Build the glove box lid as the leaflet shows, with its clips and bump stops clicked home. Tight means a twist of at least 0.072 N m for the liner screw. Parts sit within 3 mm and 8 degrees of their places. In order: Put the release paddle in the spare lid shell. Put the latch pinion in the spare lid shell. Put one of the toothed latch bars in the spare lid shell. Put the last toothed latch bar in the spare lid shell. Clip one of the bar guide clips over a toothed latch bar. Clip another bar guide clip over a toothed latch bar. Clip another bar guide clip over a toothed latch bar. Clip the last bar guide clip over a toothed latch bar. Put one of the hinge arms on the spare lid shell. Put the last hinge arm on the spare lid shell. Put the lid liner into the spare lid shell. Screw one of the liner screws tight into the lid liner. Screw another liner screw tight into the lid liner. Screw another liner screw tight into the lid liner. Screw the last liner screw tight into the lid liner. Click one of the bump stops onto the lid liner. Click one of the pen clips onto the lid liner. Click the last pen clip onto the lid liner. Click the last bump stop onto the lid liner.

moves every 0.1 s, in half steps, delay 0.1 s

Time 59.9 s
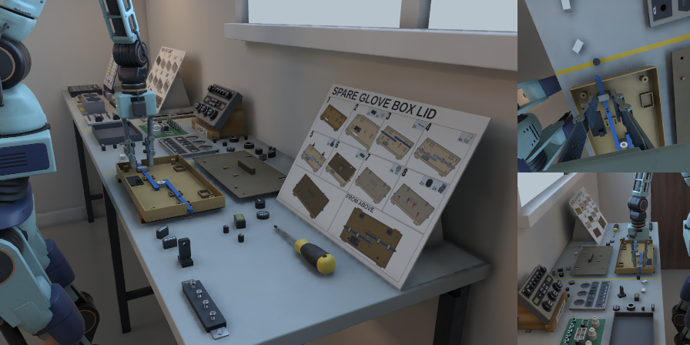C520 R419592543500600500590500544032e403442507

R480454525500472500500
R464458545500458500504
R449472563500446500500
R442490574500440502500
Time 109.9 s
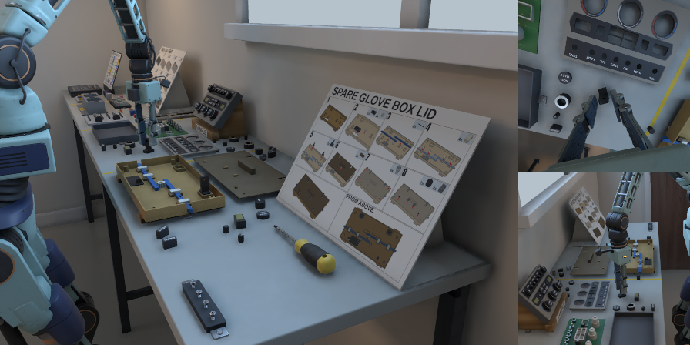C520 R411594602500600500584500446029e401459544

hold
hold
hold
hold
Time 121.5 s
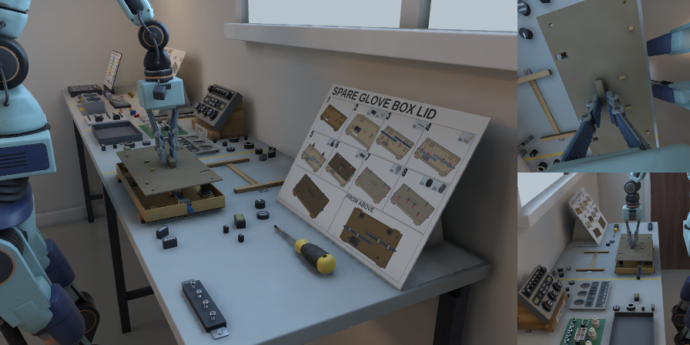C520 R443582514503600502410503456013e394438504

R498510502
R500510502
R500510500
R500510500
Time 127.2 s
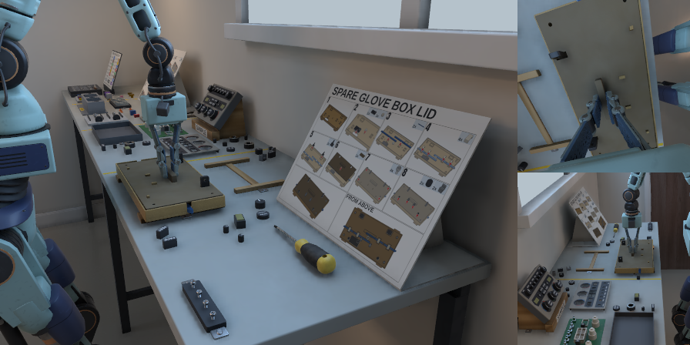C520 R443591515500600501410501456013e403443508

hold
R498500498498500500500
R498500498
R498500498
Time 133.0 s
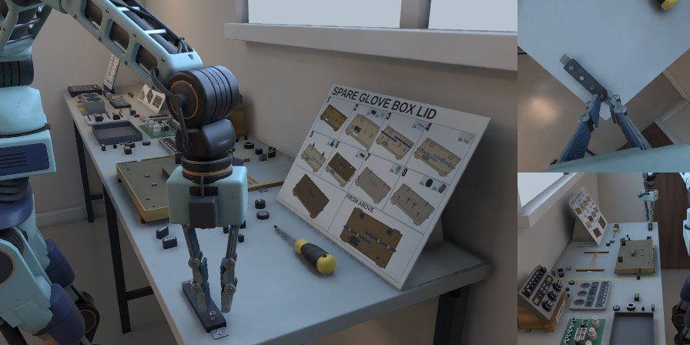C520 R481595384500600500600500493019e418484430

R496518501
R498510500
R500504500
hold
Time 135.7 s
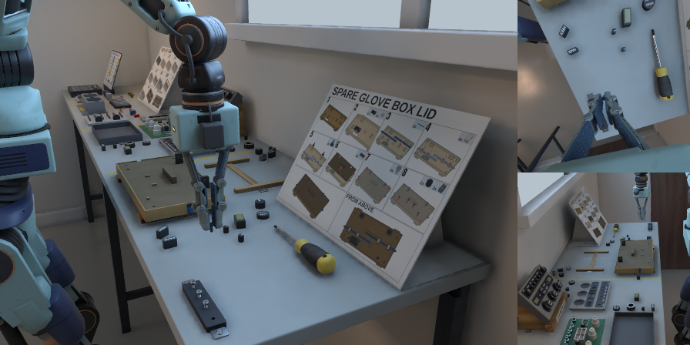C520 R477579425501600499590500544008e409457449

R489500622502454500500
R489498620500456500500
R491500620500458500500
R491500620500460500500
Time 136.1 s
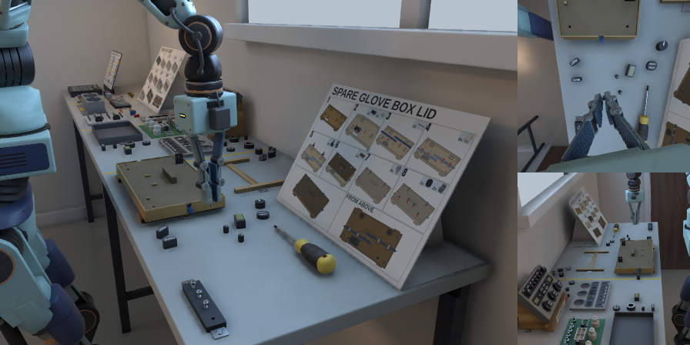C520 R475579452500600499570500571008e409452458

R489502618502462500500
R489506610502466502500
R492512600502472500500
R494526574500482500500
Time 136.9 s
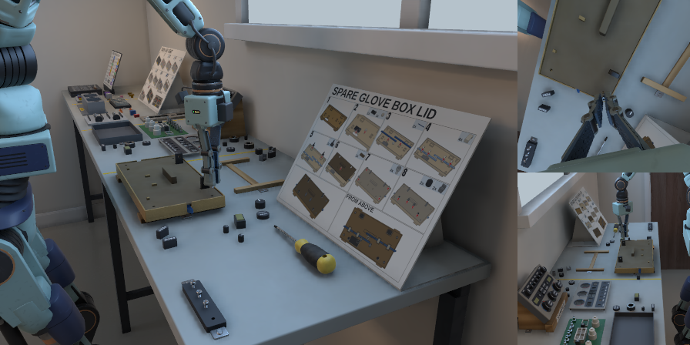C520 R473587485500600499541501591008e416453467

hold
hold
hold
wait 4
R498504500
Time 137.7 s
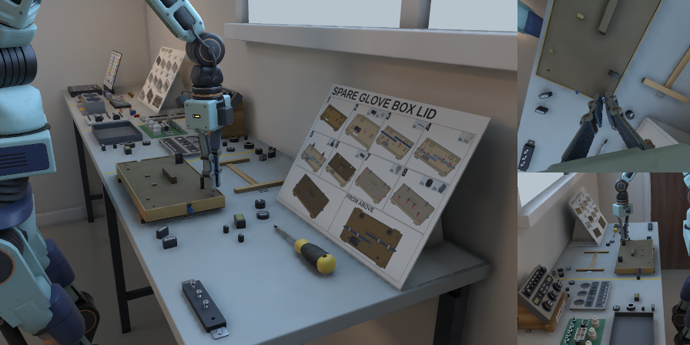C520 R473588485500600499541500591008e416453467

R498508500502500500500
R496508499504500503500
R498508500
R498510500
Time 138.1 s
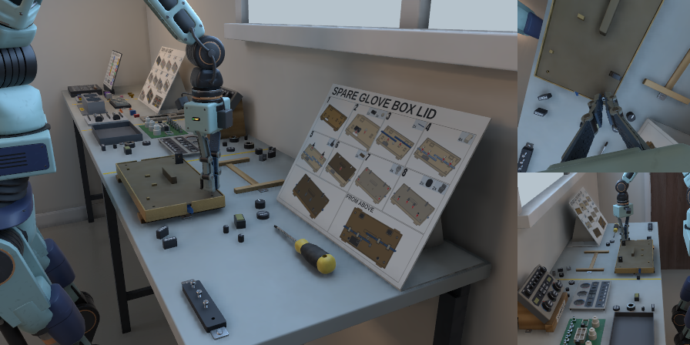C520 R472589485499600501541499591008e417454466

R500508500
R500508500
R500508500
R500508500
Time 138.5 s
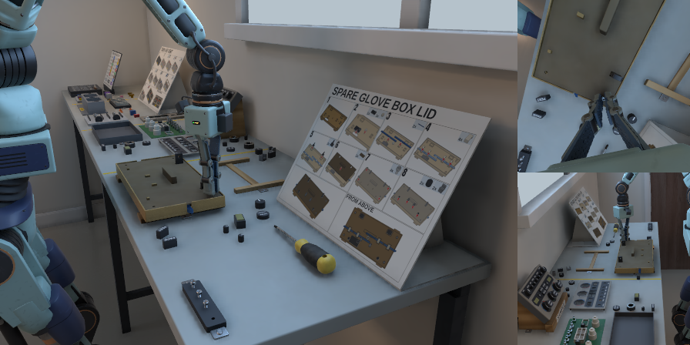C520 R472591485499600501541500591008e418455466

R500506500
hold
hold
R500502500498538498506
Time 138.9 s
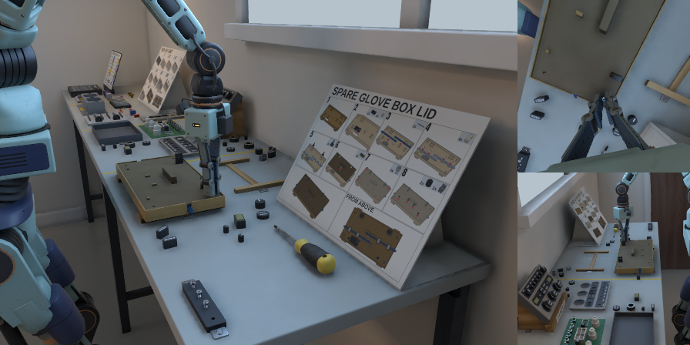C520 R472592485499600501541499591008e419455466

R498502500498578498500
R498502500498602498500
R498502498498612498500
R498502498500616498500
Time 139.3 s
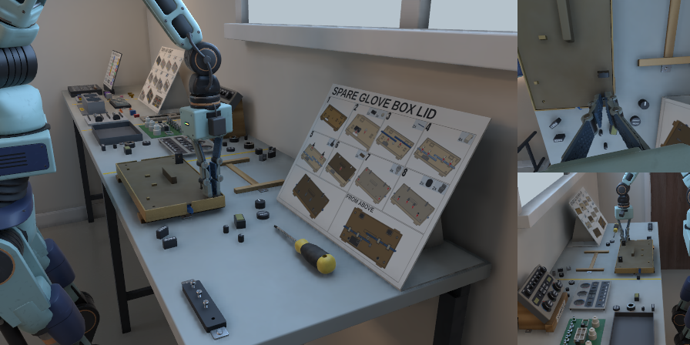C520 R472592485502600500590498543008e418452474

R498502498501618496500
R498502498501616496500
R498502498503616496500
R498502498505618497500
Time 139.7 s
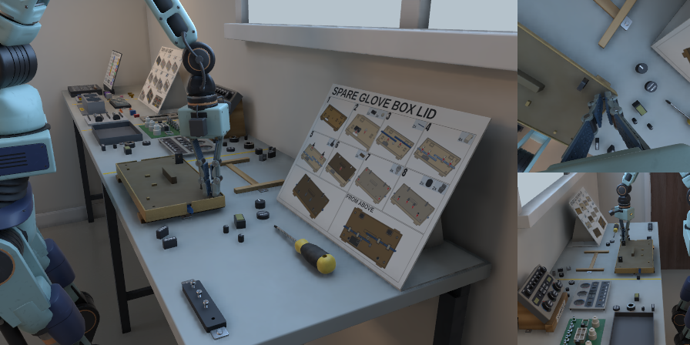C520 R472592485505600498590495457008e418450484

R498502500505618497500
R498502500505616497500
R498502498507616497500
R498502498508616499500
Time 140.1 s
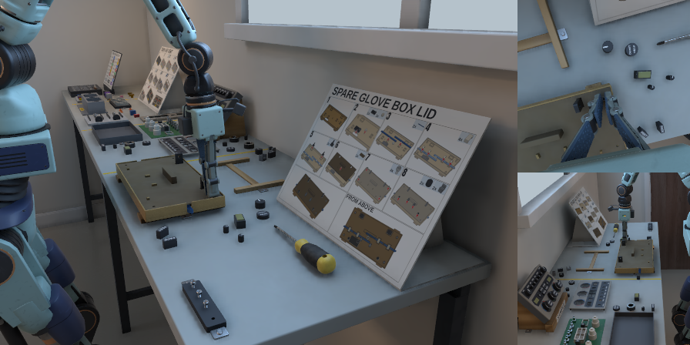C520 R472592485507600498523496403008e418450493

R498502498506616499500
R498502500506618499500
R498502500507616497500
R498502498509616497500
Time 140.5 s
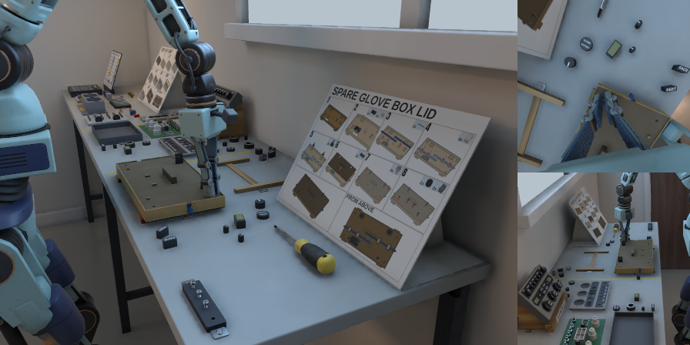C520 R472592485506600498440502420008e418451501

R498502498507616497500
R498502498506616499500
R498502500506616499500
R498502500507616497500
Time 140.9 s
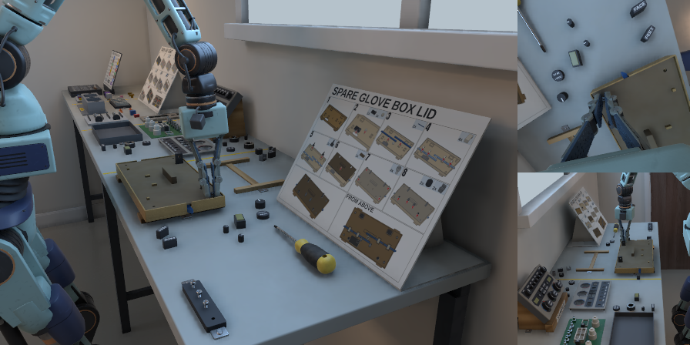C520 R472592485506600498400506497008e419453510

R498502500507616497500
R498502498507616497500
R498502498506612499500
R498502500506604499500
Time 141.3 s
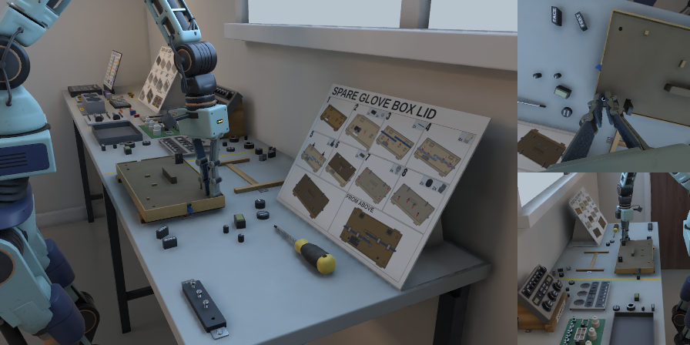C520 R472592485506600498433506574008e419456519

R498502500504590499500
R498502500502554498500
hold
R500502498500502500500
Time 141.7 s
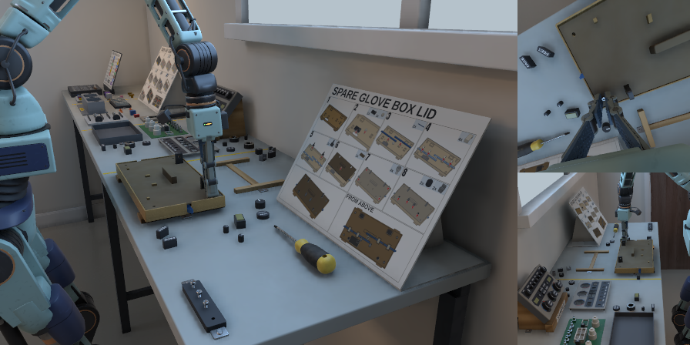C520 R472592485506600497470504595008e419458524

hold
R500502498500500500500
R498502498500500500510
R498502498500500500505
R498500500498494500500
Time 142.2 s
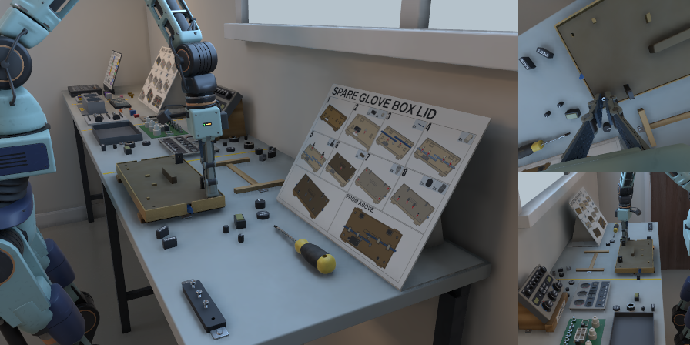C520 R472592485506600497471504596012e419458524

R498500502498460502500
R498500502495424503500
R500500498493400503500
R500500500494388501500
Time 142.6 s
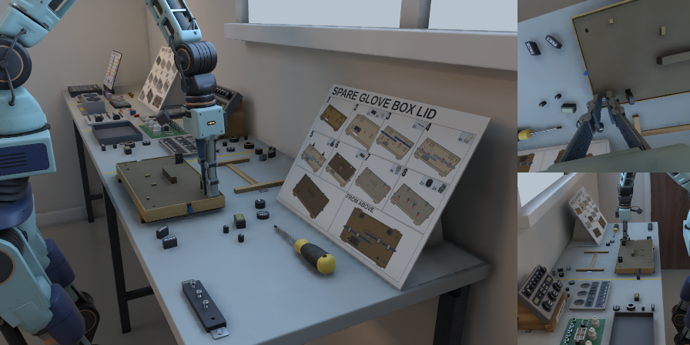C520 R471592485506600497438506578013e419456519

R502500500494382501500
R502502500493382503500
R502502502493384503500
R500502502493382503500
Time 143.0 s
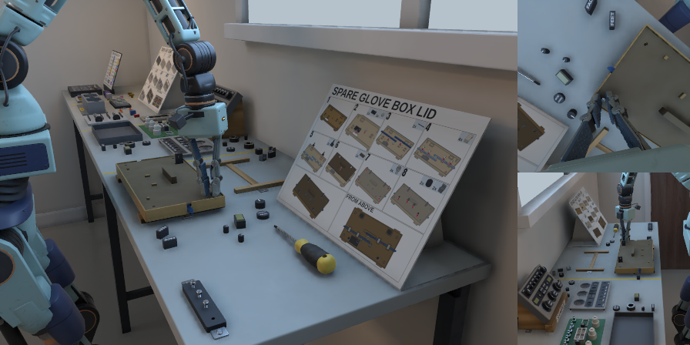C520 R471592485506600497400506502013e418452509

R500500500491382503500
R500500500493384503500
R500500500493384503500
R500500498493382503500
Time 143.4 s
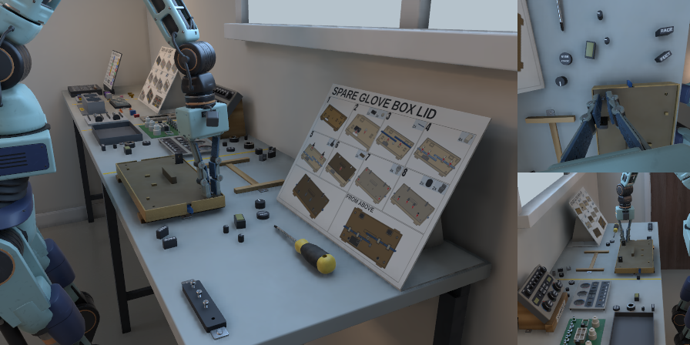C520 R471592485506600497436502423013e418450501

R500500500493384503500
R504500499493384503500
R502500500493382503500
R500500500493384503500
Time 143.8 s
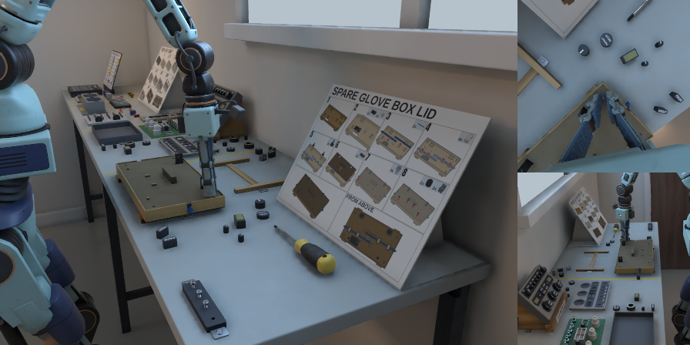C520 R471592485506600497519496402013e418450493

R500500500493384503500
R500500500493384503500
R500500500494384501500
R500502500494384501500
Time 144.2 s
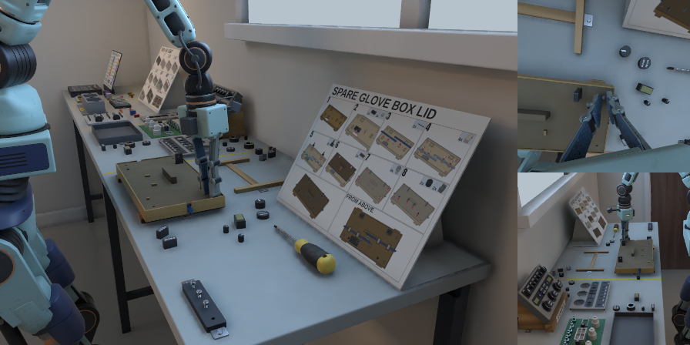C520 R471592485506600497588494452013e417450484

R500500500493384503500
R500500500491384503500
R500500500491384503500
R498502500493386503500
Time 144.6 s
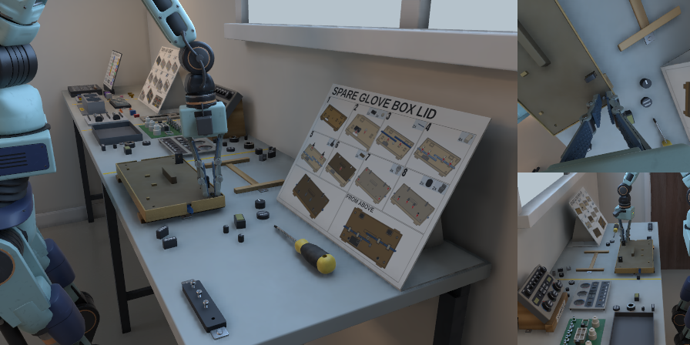C520 R472592485506600497593495538013e417451476

R500502500495394503500
R500502500496410501500
R500500500498448500500
R502500498498482500500
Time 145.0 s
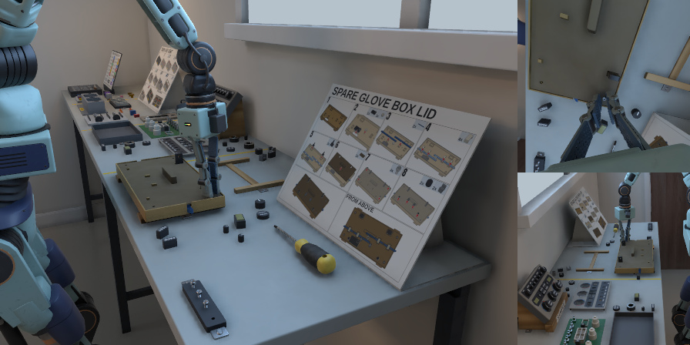C520 R471592485506600498544500590013e417452470

hold
hold
R500502500500502500494
hold
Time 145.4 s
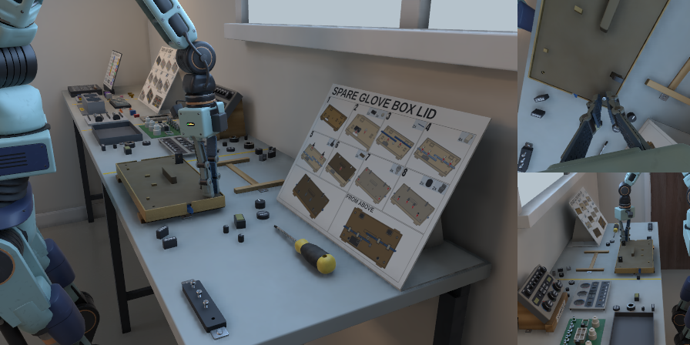C520 R471592485506600497541500591013e417452470

hold
hold
R498502498502506500500
R498502498502538500500
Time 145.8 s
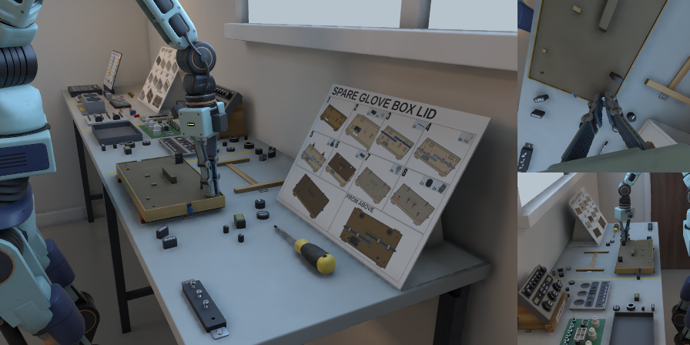C520 R472592485506600497542500591008e417452470

R498502498504574499500
R498502498506600499500
R498502498506612499500
R498502498506618499500
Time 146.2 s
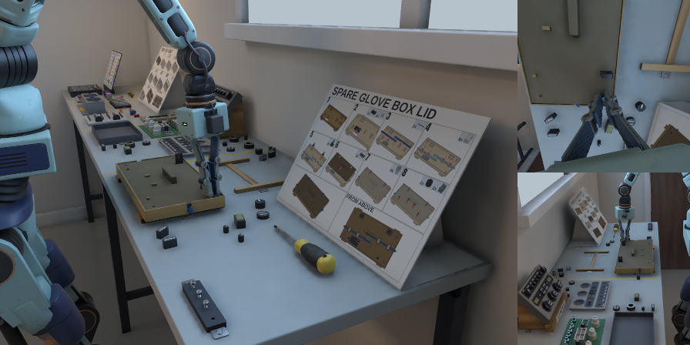C520 R472592485506600498585496553008e417451476

R498502498507618497500
R498502498507618497500
R498502498506618499500
R498502498506620499500
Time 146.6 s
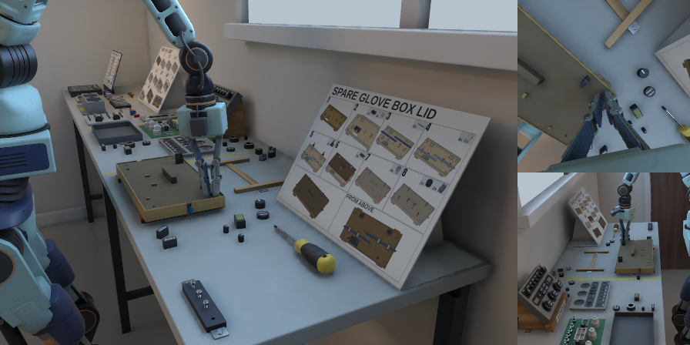C520 R472592485506600498594493468008e417450484

R498502498506618499500
R498502498507620497500
R498502498507618497500
R498502498506618499500
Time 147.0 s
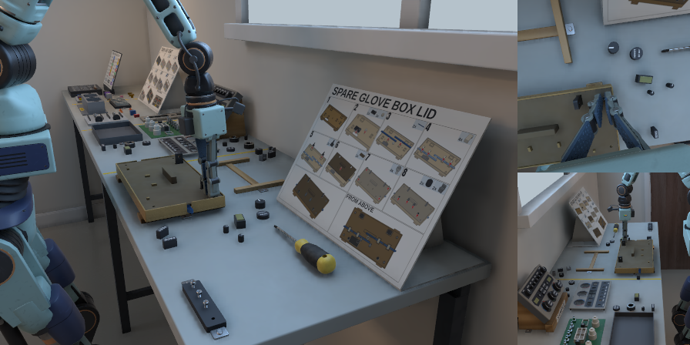C520 R472592485507600498535496406008e418450492

R498504498506618499500
R498504498506618499500
R498502498507620497500
R498504498507618497500
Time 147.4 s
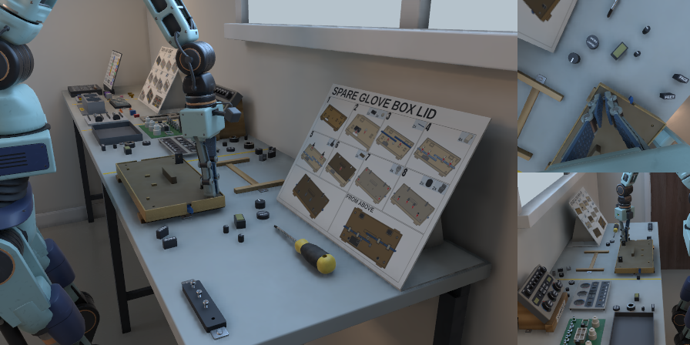C520 R472592485506600498449501414008e418450501

R498504498507616497500
R498504498506616499500
R498504498506618499500
R498504498507618497500
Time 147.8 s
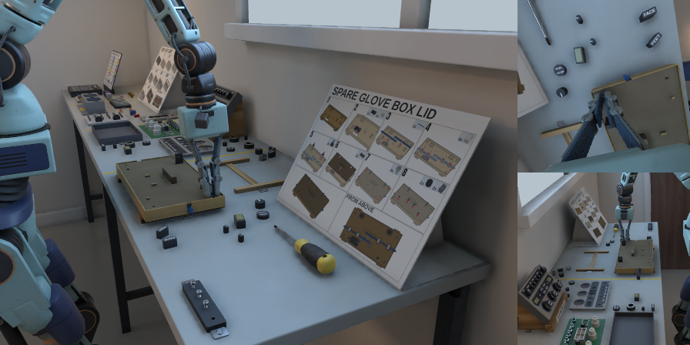C520 R472592485506600498401505484008e419452510

R498504500507618497500
R498504498506618499500
R498504498506616499500
R498504498505606497500
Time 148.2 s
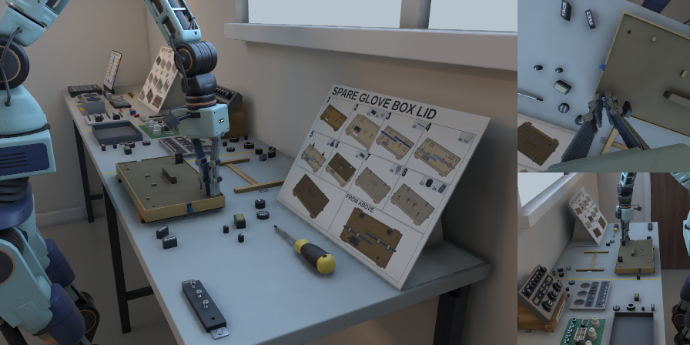C520 R472592485506600498425506566008e419456519

R498504498504592499505
R498504498502556500500
R498502500500520500500
hold
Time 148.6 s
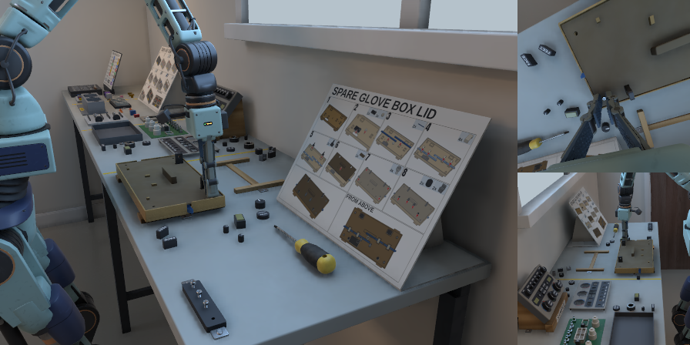C520 R472592485506600498470504595013e419458524

R498504502500494500500
R500502502498462502500
R500502500493426503500
R500500498493400503500
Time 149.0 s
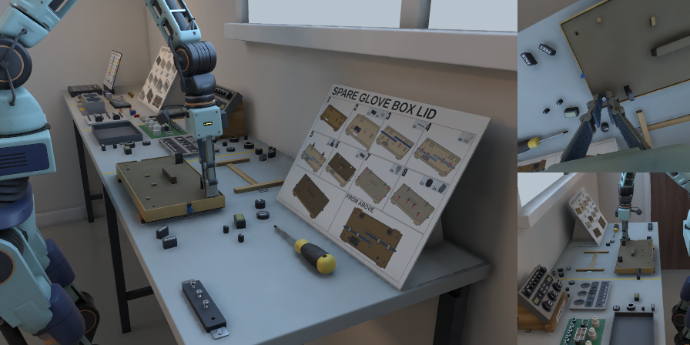C520 R471592485506600498452505588013e419457521

R500500498493388503500
R502500500494384501500
R502502502494384501500
R502502502493384503500
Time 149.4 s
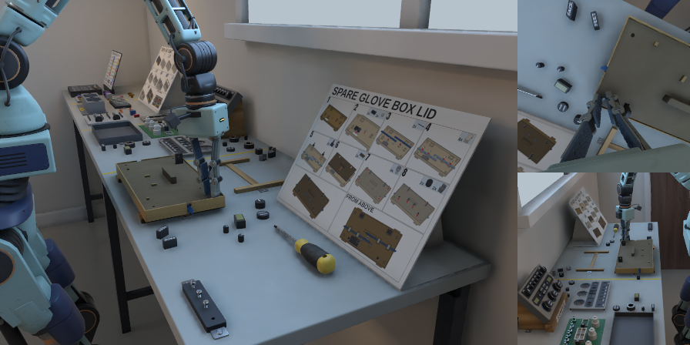C520 R471592485506600497403507523013e418453512

R500502500493382503500
R500500500493384503500
R498500498491386503500
R500500498493384503500
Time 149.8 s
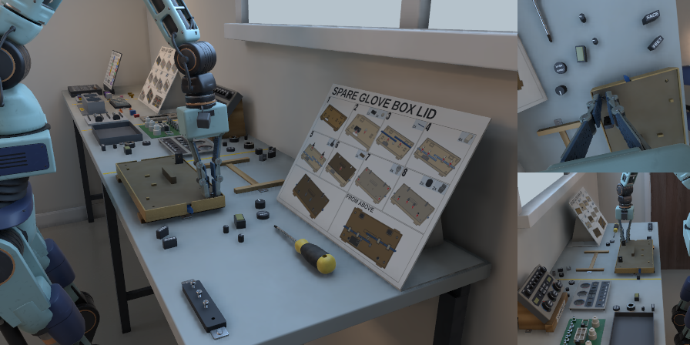C520 R471592485506600497421503439013e418451503

R500500500493384503500
R502500500494384501500
R504500499493384503500
R502502500493384503500
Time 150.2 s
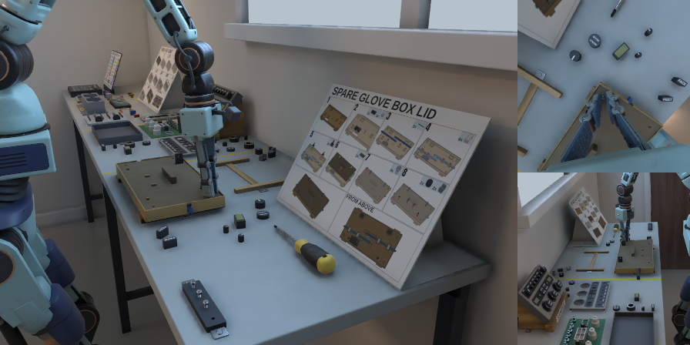C520 R471592485506600497497497400013e418450495

R500502500493386503500
R498500500493384503500
R500500500493384503500
R502500500494386501500
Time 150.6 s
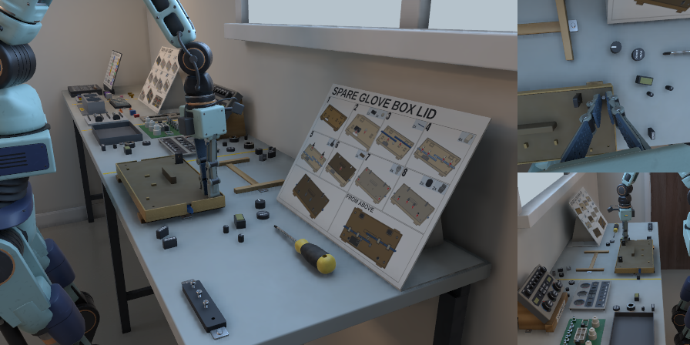C520 R471592485506600497576494435013e417450486

R502502500493386503500
R500502500493382503500
R500500500493384503500
R498500500493384503500
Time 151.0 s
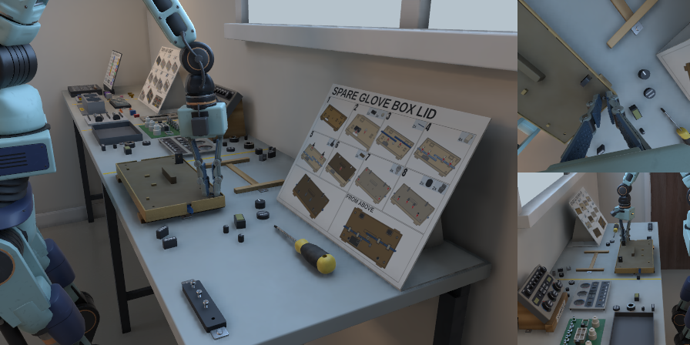C520 R472592485506600497598495517013e417451478

R500500500494386501500
R500502500494396501500
R500504500494410501500
R500502500498446502500
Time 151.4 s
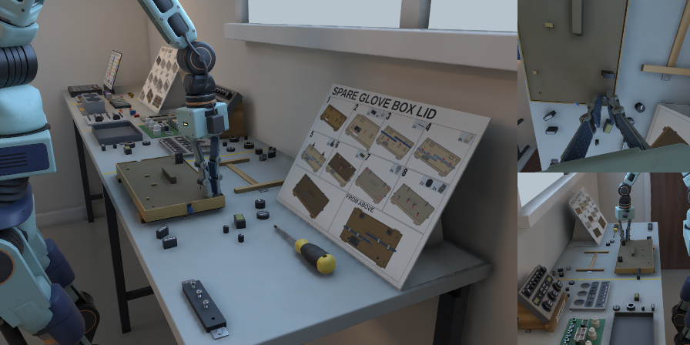C520 R471592485506600497555499584013e417452471

R502502498
R502502498500498500500
hold
R502504498500502500495
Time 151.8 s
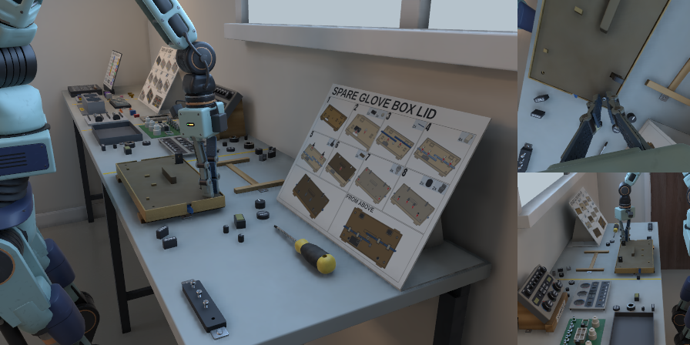C520 R471592485506600497540500592013e417453469

hold
hold
hold
R500502498500502500497
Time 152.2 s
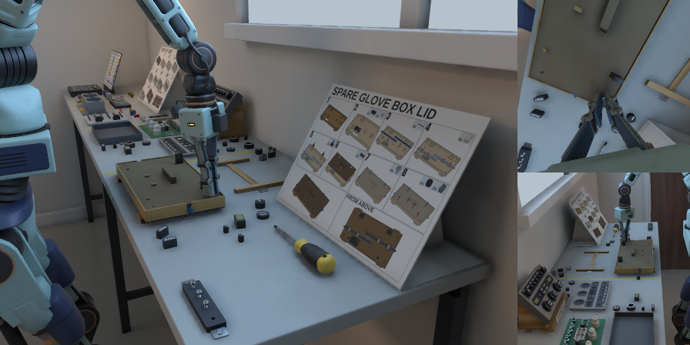C520 R472592486506600497540500592009e417453469

hold
R500502498500510500500
R500504498502542498500
R500504498504576499500
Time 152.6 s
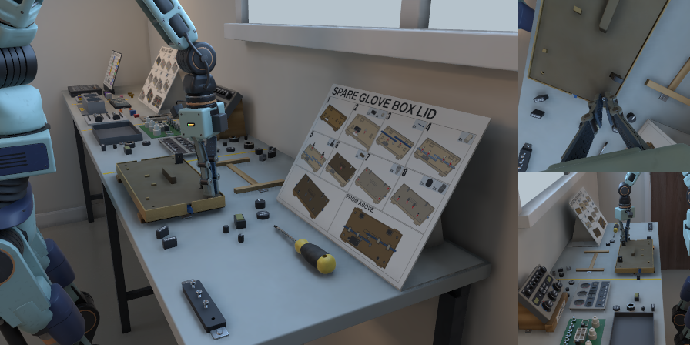C520 R472592486506600497545500589008e417452471

R500504498506600499500
R500504498507614497500
R500504498507620497500
R499504496507620497500
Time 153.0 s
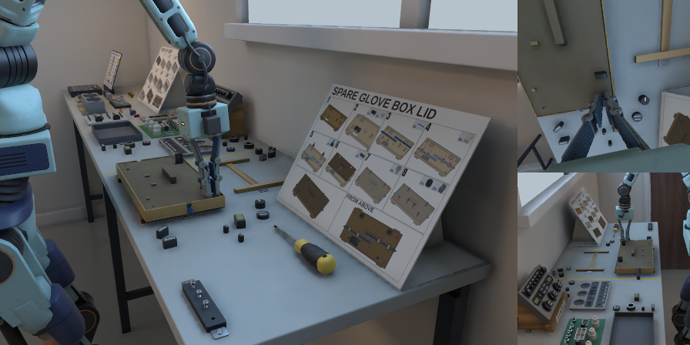C520 R472592486506600498594495534008e417451478

R499504496507620497500
R499504496506622499500
R498504498506620499500
R498504498506620499500
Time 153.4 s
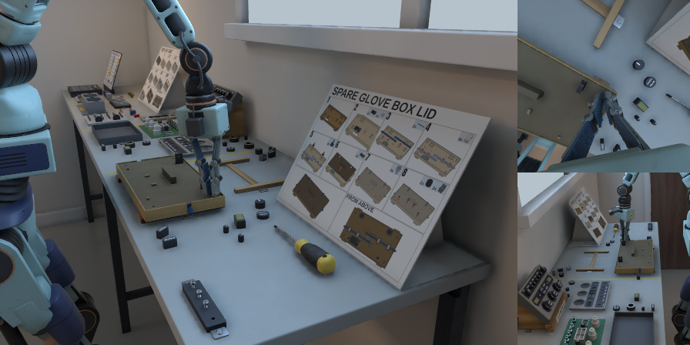C520 R472592486506600498586494449008e418450487

R498504498507620497500
R496504497507622497500
R496504497509620497500
R496504497508622499500
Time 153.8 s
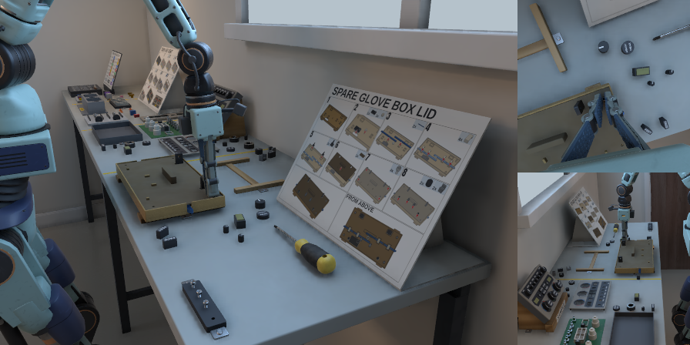C520 R472592485507600497514496401008e418450494

R498504498508620499500
R498504498506622499500
R498504500506622499500
R498504500507620497500
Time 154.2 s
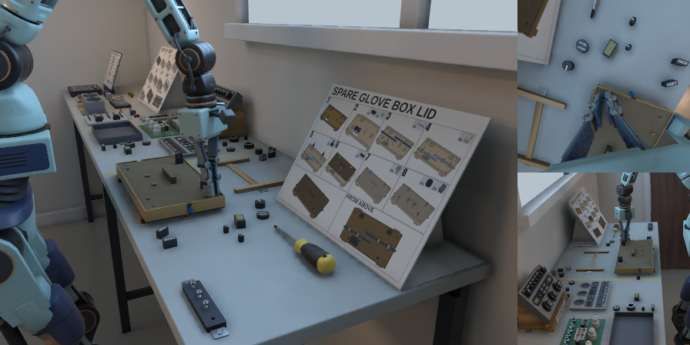C520 R472592485506600498432502427008e418451503

R498504500507618497500
R498504500507620497500
R498504500509622497500
R498504500509618497500
